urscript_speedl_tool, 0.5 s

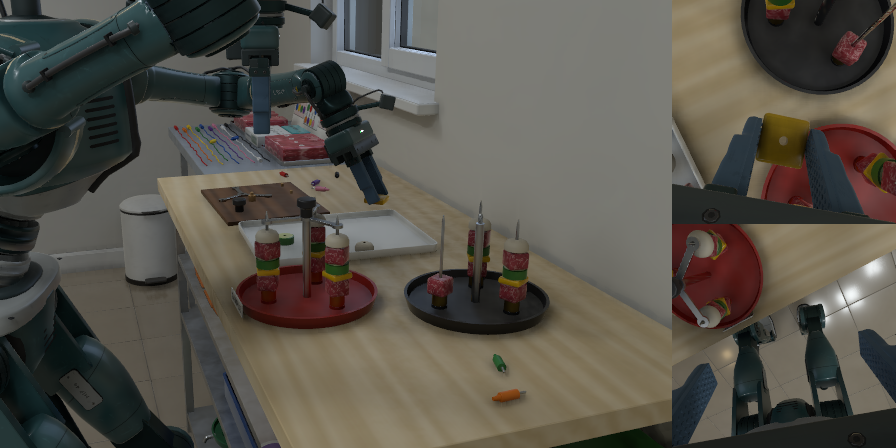R -98 165 1013, 0 100 0, 7 0 -100, 110. L 71 334 1249, 44 88 -17, -37 0 -93, 35. Base. Camera 499, 0 30 95, 100 0 0

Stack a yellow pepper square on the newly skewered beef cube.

speedl(in_tool([0.000, 0.000, 0.000, 0.00, 0.00, 0.00]), a=5) # right
rq_move(0) # right
speedl(in_tool([0.177, 0.105, 0.044, -0.07, 0.00, 0.12]), a=5) # left
rq_move(182) # left
set_base([0.000, 0.000, 0.000])
